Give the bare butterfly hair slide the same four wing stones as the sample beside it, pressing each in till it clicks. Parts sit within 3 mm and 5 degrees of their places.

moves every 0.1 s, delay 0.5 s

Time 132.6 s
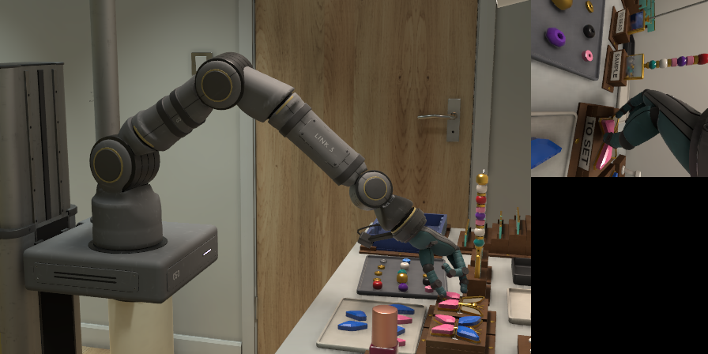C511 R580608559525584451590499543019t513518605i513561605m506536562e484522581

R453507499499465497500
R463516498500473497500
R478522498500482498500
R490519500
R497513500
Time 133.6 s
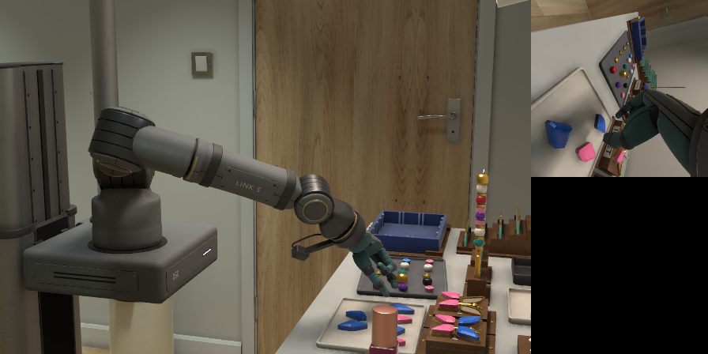C511 R553609561549583473548500588018t513518605i513561605m506536562e447542541

hold
R501499500
hold
R501499501
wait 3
R506508500501502500500
R511516500501503500500
R513521500
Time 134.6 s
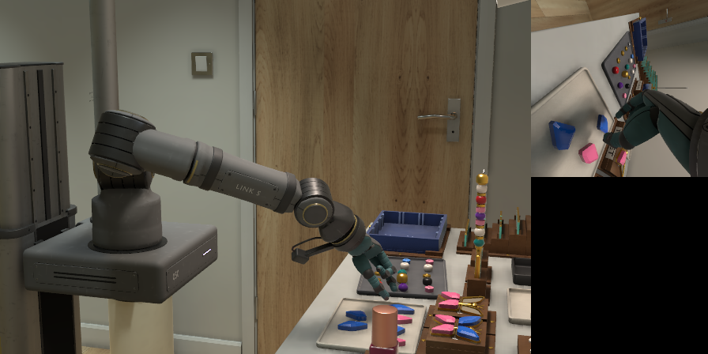C511 R553609561549583473547500588018t513518605i513561605m506536562e447543540

R510521500500502500500
R506514499
hold
hold
R500501500
hold
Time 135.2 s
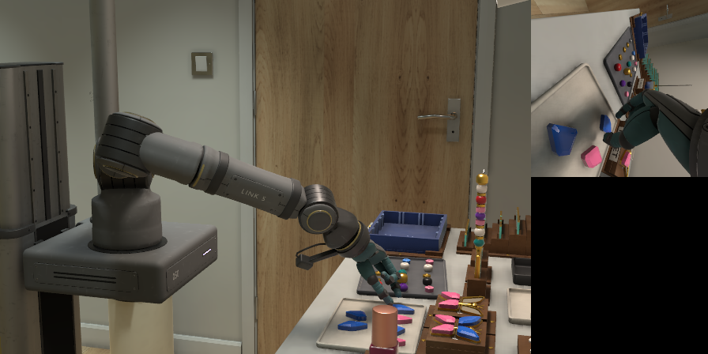C511 R556613561549583473549499587018t513518605i513561605m506536562e450544541

hold
Rt501505500i500496500
hold
Rt501505500i500496500
Rt501505500i500496500
Rt501505500i500496500
Rt501505500i500496500
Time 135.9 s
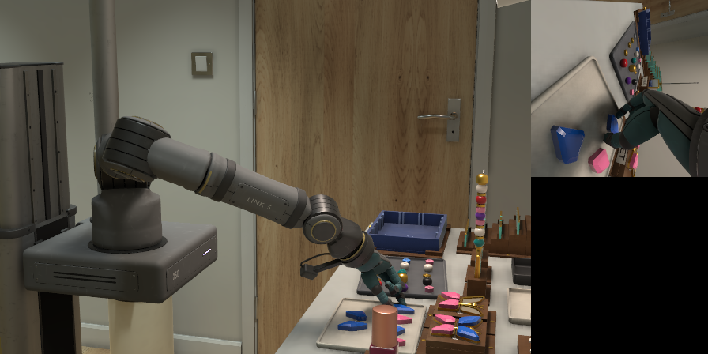C511 R557616561548583472550500586018t512518605i513561605m506536562e452545541

Rt501503499i500498499
Rt502507498i501494498m500500498
Rm500500497
Rt502508498i501494499
R501496500m500500497
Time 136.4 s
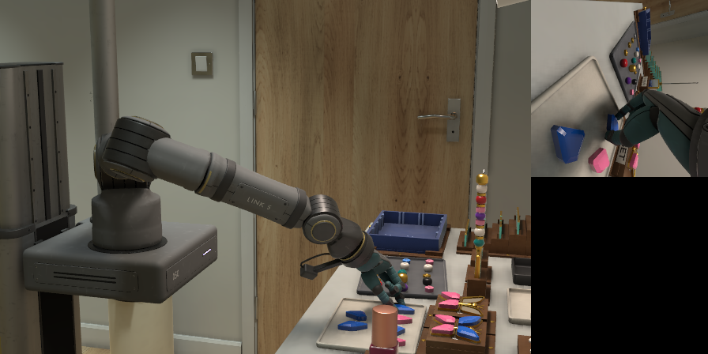C511 R557616561549583472550500586012t512522605i513557605m506536562e452545541

R501489500m500500497
R505477497500503500500t501506499
R511467494500510500500t500504499i500495499m500501499
R520465490500519500500
R530470486500528501500
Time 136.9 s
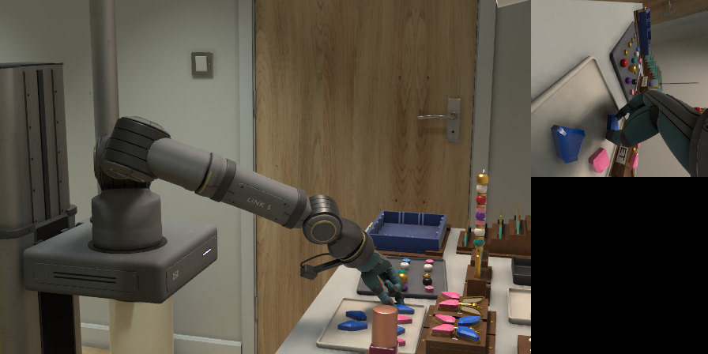C511 R557616561549583472550500586010t512523604i513556605m506536559e452546541

R538480482500535501500
R543487478500539500500
R546490475499538498500
R548491473499534497500
R543496477498525497500t500506499
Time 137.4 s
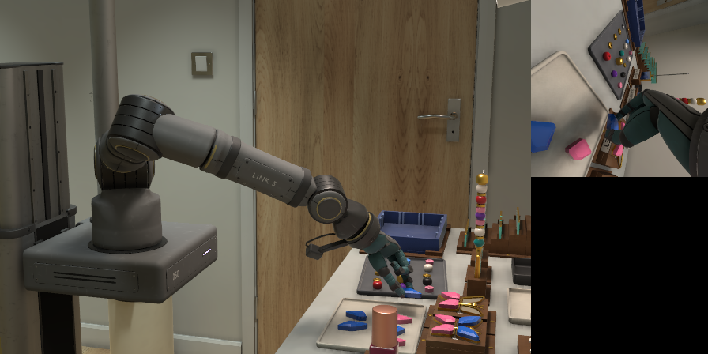C511 R561607559544583467560500580011t512523604i513556605m506537556e454538544

R533503483498516498500i501494499
R520508489t500507499
R509508494i501493499m500500499
Rt500506499i501494499
R501502499t501504499i501495499
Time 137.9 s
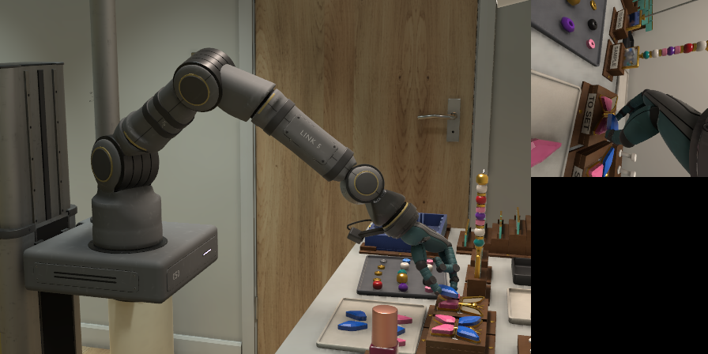C511 R577604550523584451590500543011t512523604i512556605m506537556e476521570

Rm500500501
hold
R499501499t500505499
R499505499500499500500
R498509500500498500500
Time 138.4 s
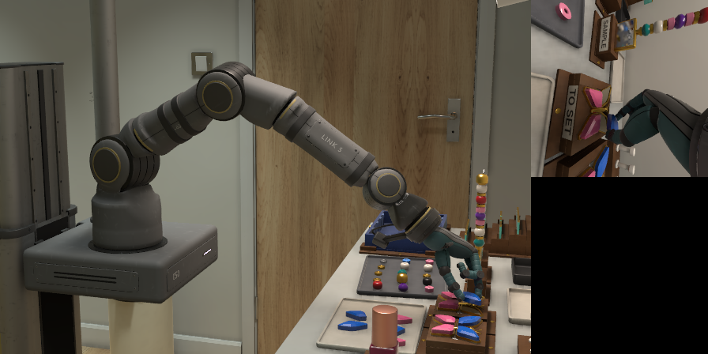C511 R583606547519583447594499534011t512523605i513556606m506537556e485526577

R499511500499498499500
R499510500
hold
R500503500500499500500
hold
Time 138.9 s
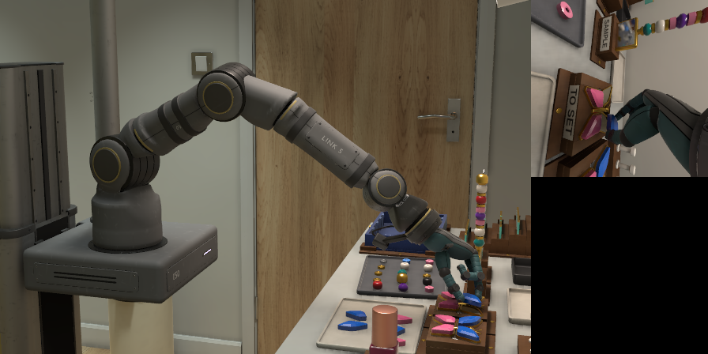C511 R583607546519583447594500534011t512523605i513556605m506537556e485526577

hold
hold
hold
Rt500502500i500498500
Rt500501500i500500501
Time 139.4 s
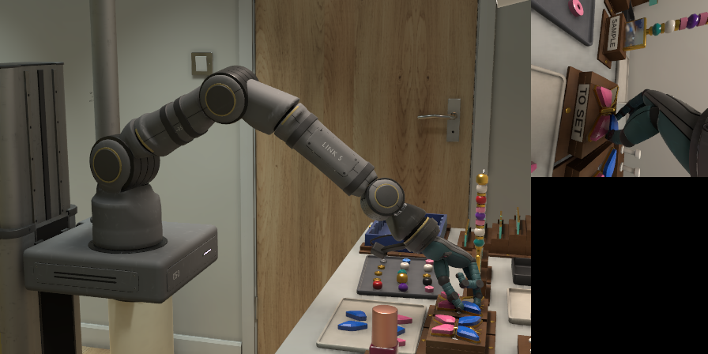C511 R583610546521582447593499536011t512523605i513556605m506537556e486527578

Rt500499500i500501500
Rt500498500i500501500
Rt500497500i500502499
Rt500497500i500503500
Rt501495500i500505500m500500502
Rm500500504
Rt501498500i500502500m500500504
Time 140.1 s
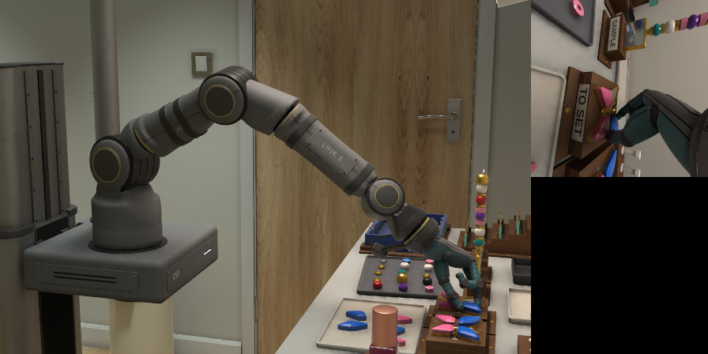C511 R583610546521582447593499536013t511522605i513557606m506537557e486528577

Rm499500503
Rm499500502
hold
R498495499m500500501
R495487499
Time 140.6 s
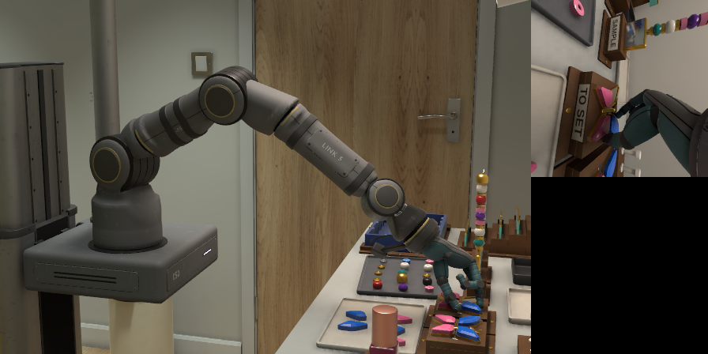C511 R583610546521582447593499536020t512516605i513562606m506537559e486528577

R486479499503504496500
R473475499507509490500
R462476498513516483500
R458481497517522477500
R459486495521527475500
R462491494523529475500
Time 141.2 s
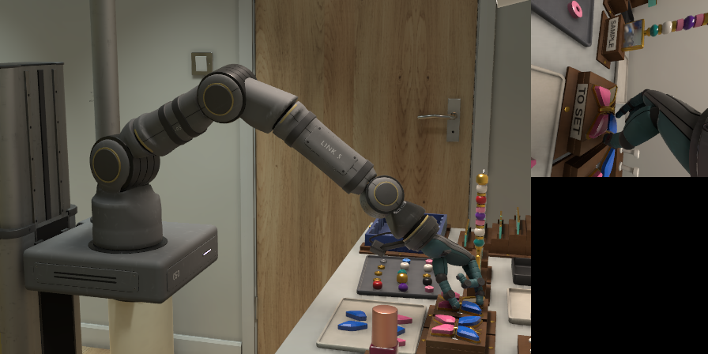C511 R583608546521582447593499536021t512516605i513562606m505537562e486527577

R465494493524530476500
R467497494525530478500
R469498495526530480500
R470499496527530481500
R471500497528531482500
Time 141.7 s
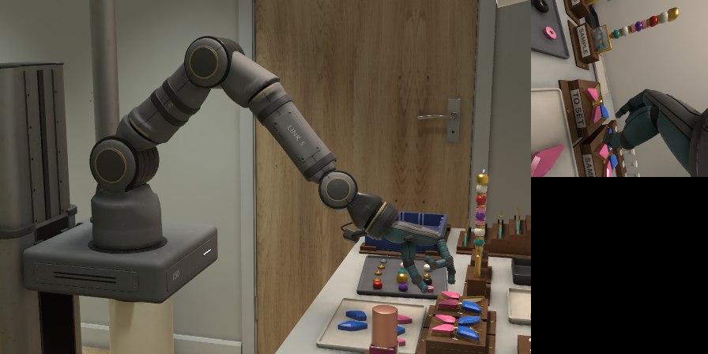C511 R569601546531585458595470510021t512516605i513562606m505537562e480514587

R471501497529530483500
R471502497530530485500
R470502497531529486500
R468503496532529488500
R466504497533528490500
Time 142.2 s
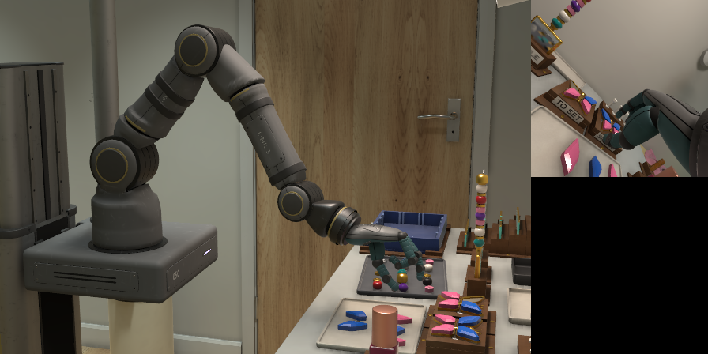C511 R557599545542587474576450458021t512516605i513562606m505537562e475510589

R463509496534527492500
R460515497533525494500
R464521497527520496500
R475525498518513498500
R486522499
